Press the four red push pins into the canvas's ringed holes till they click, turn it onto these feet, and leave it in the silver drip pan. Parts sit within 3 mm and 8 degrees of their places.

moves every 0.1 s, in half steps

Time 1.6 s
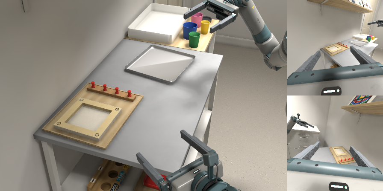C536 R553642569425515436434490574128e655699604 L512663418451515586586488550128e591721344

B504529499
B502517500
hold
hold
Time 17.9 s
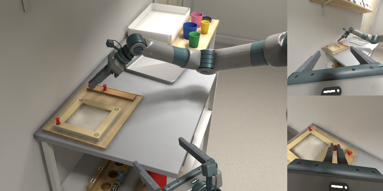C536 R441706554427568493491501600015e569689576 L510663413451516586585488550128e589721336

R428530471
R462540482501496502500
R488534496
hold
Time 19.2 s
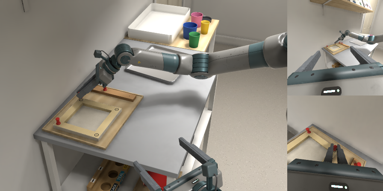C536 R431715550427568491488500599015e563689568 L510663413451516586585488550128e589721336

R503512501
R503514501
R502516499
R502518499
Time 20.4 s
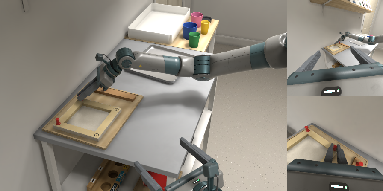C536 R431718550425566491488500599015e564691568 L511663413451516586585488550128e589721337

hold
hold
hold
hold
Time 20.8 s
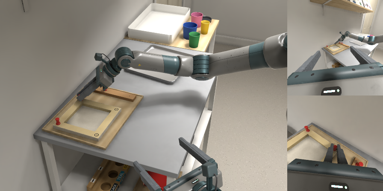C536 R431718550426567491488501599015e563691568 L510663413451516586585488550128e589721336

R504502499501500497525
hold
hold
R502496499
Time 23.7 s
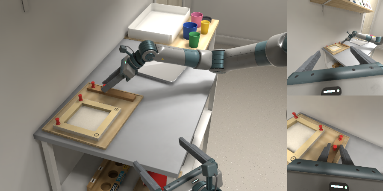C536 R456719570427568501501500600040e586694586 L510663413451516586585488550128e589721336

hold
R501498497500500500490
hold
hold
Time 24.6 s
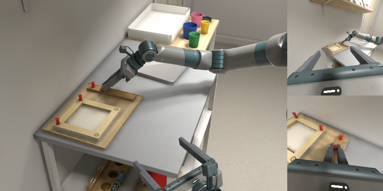C536 R455719570427568501501500600016e586694586 L510663413451516586585488550128e589721336

R503494501
R503476501
R501454497
R500430477500496500500
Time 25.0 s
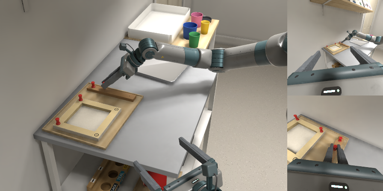C536 R455714570427568501501500600016e585693586 L510663413451516586585488550128e589721336

R500424449500492500500
R497442411500486500500
R498468384500482500500
R497488365500478500500
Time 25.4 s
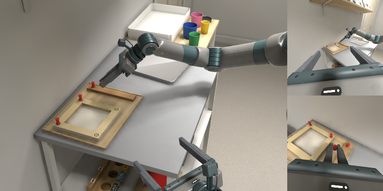C536 R455706555427568495493499600016e580691584 L510663413451516586585488550128e589721336

R498494360500478500500
R497496358498478501500
R497494358498478501500
R498496360500478500500
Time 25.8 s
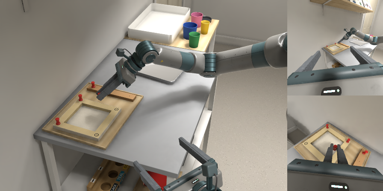C536 R455705531428568486480500598016e574693577 L510663413451516586585488550128e589721336

R500496360500476500500
R500496360500476500500e455516436
R500498360498478501500e456516433
R499508368498480501500
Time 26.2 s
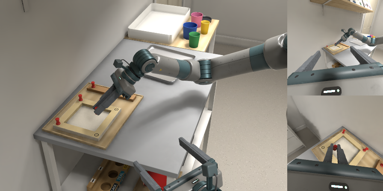C536 R455705507431568476467500594016e566696567 L510663413451516586585488550128e589721336

R500518383500482500500
R500534419500486500500
R501540457
R502534487
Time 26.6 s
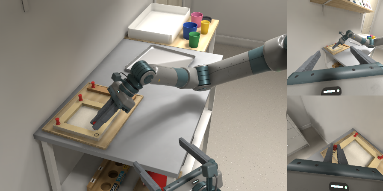C536 R454711494433568471460499592016e563698559 L510663413451516586585488550128e589721336

hold
hold
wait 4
R503498503
hold
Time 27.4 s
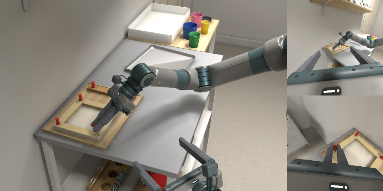C536 R454712494433568471460500592016e564699559 L510663413451516586585488550128e589721336

hold
hold
hold
R502502499
R502508499
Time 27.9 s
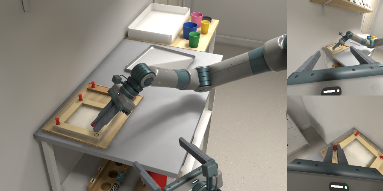C536 R454713494433568471460500592016e564699559 L510663413451516586585488550128e589721336

R502512499
R502512499
R503512501
R503512501
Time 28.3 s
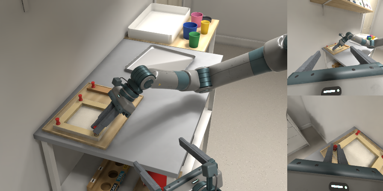C536 R454715494433568471460500592016e565700558 L510663413451516586585488550128e589721336

R503514501
R503514501
R503514501
R503518501
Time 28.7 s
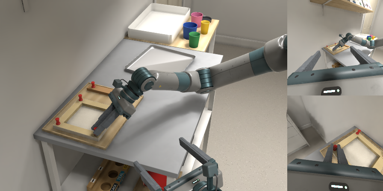C536 R454717494432567471460500592016e566701558 L510663413451516586585488550128e589721336

R503520501
R503522501
R503526501
R503530501
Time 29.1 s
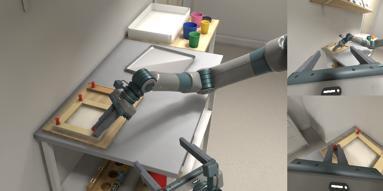C536 R455718494432567471460500592016e566702558 L511663413451516586586488550128e589721337

R502534499
R501500502500500500500
R501500502501500497500
hold
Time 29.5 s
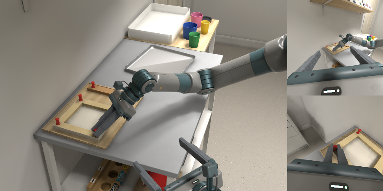C536 R454718494432567471460500592016e567703558 L510663413451516586585488550128e589721337

L503498501
hold
hold
R503500501500500500524
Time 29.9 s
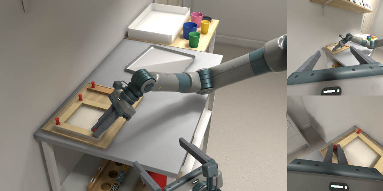C536 R454718494432567471460500592017e566702558 L510663413451516586585488550128e589721336

R503500501501500497500
hold
hold
hold
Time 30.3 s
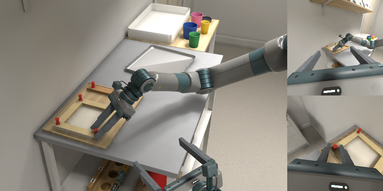C536 R454719494433568471460500592040e566702558 L510663413451516586585488550128e589721336

R504482501
R507462502
R506440521498504501500
R505428547500508500500
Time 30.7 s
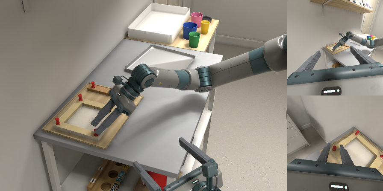C536 R455712495432568472461500592040e565700559 L510663413451516586585488550128e589721336

R501442583500512500500
R496464612500516500500
R492492631500518500500
R489502638500520500500
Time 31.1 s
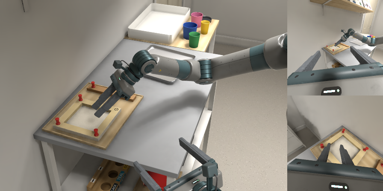C536 R454707514430568478470500595040e567696567 L510663413452516586586488550128e590721336

R489504638500520500500
R488502636500520500500
R490502636500520500500
R490502636500520500500
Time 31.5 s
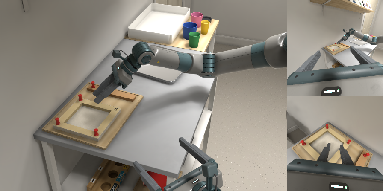C536 R451708537428568486481500598040e572693576 L510663413451516586585488550128e590721336

R491502638500522500500
R491502638500522500500
R490502636500522500500
R489502634502520499500
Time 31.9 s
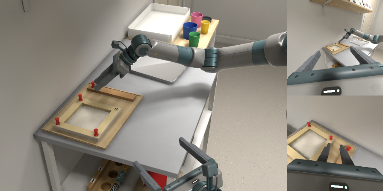C536 R449708561427569495494501600040e576690582 L510663413451516586585488550128e590721336

R491500616502518499500
R495498591500514500500
R499498556500510500500
R499498526
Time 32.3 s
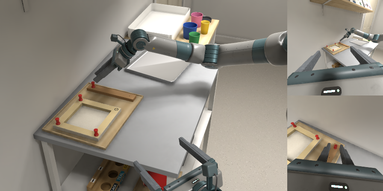C536 R447709576428569500501501600040e577687585 L510663413451516586585488550128e589721336

R501498508
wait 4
R501498497
hold
hold
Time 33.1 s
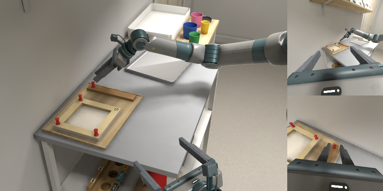C536 R447709576428569501502500600040e577687585 L510663413451516586585488550128e589721336

hold
R495508498
R485520499501500502500
R477534500
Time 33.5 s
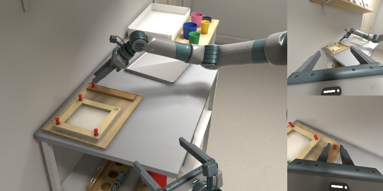C536 R445711576427569501502500600040e576687584 L510663413451516586585488550128e589721336

R475542501501498502500
R479540501
R487534500501500502500
R495520498
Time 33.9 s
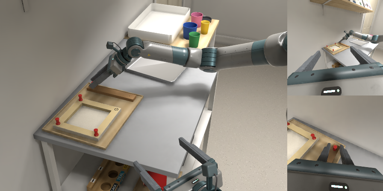C536 R442718576427568501501500600040e574689581 L510663413451516586585488550128e589721336

hold
hold
R502498499500500500490
hold
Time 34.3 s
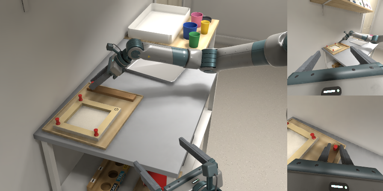C536 R442719576427568501501500600030e575690581 L510663413451516586585488550128e590721336

hold
hold
R503496501500500500470
hold
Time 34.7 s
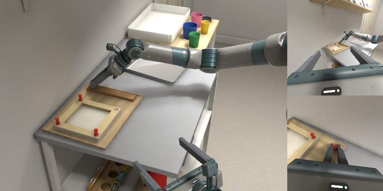C536 R442719576427568501501500600016e574690580 L510663413451516586585488550128e590721336

hold
hold
R502494499
R502476499
R503452497
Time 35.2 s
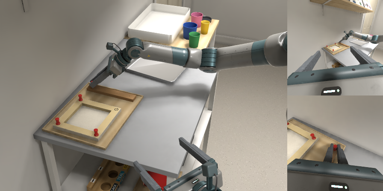C536 R442717576427568501501500600016e574689581 L510663413451516586585488550128e590721336

R514430480501498502500
R527424458500494500500
R548442427500490500500e514504510
R563466405500488500500
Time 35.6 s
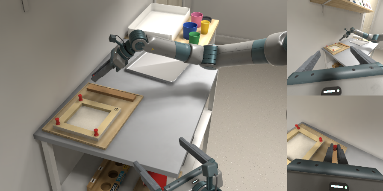C536 R447706568427568499498500600016e575687583 L510663413452516586586488550128e590721336

R575488390500486500500
R577496384500484500500
R578498382499484498500
R576500383499484498500
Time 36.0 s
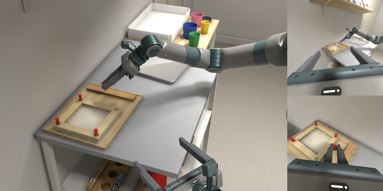C536 R460705549427568493490499599016e581692584 L510663413452516586586488550128e589721336

R572508388499486498500
R566520401497486499500
R547536430
R526544461
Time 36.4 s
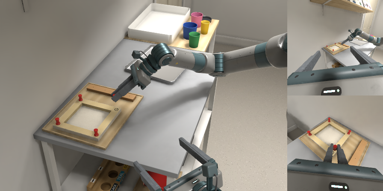C536 R470709534427568488483500599016e585697583 L510663413452516586586488550128e589721336

R510534486500498500500
R505520496
hold
hold
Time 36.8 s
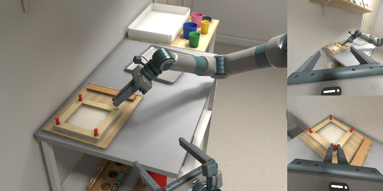C536 R471712533428568488483500599016e587699582 L510663413451516586585488550128e589721336

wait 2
R500502500
R501506502
R500512500
R503512501
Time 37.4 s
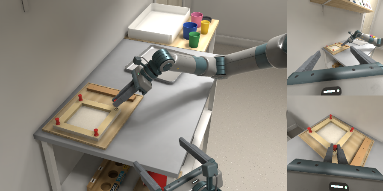C536 R470714533428568488483500599016e587699582 L510663413451516586585488550128e589721336

R502512499
R502512499
R502512499
R502512499
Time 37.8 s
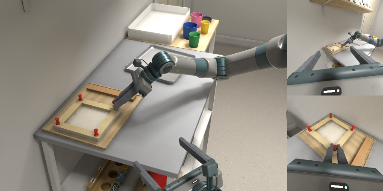C536 R470716533428568488483500599016e588700582 L510663413451516586585488550128e589721336

R502514499
R502516499
R502520499
R502522499
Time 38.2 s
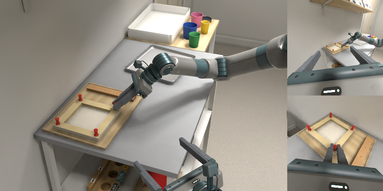C536 R470717533427567488483500599016e589701582 L511663413451516586586488550128e589721336

R502524499
R502528499
R502532499
R502530499
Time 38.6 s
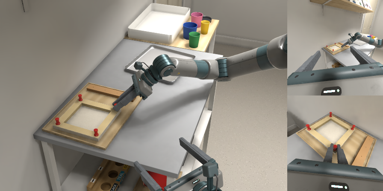C536 R470718533426566488483499599016e589702581 L511663413451516586586488550128e589721337

R500500500499500498500
hold
hold
hold
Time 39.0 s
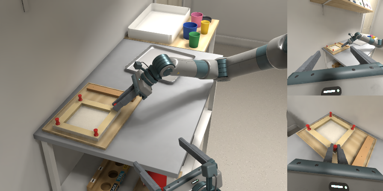C536 R470718533427567487483500599016e589702582 L510663413451516586585488550128e589721337

hold
hold
R504500499501500497524 L491506516497498499496
R504496499 L476516534495494498488
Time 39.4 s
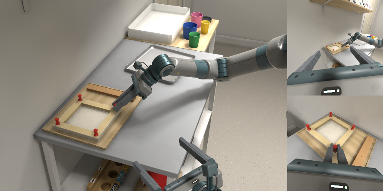C536 R470719533427567487483500599028e589702581 L510663413451516586585488551124e589721337

R504480501 L454530561492488495500
R507458502 L440540580488484491492
R515426501496502499500 L431546591488482490500
R526402495493504498500 L428546594486482490492
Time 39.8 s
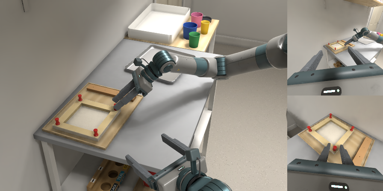C536 R471713533428568488483500599040e587700582 L500669425446523581581487558108e581722345

R542390487483510495500 L426548595486482490500e435508601
R556390479476514494500 L426548595486480490493
R566394476472518493500 L427548597486480490500
R569394475471520491500 L429548596486480490492
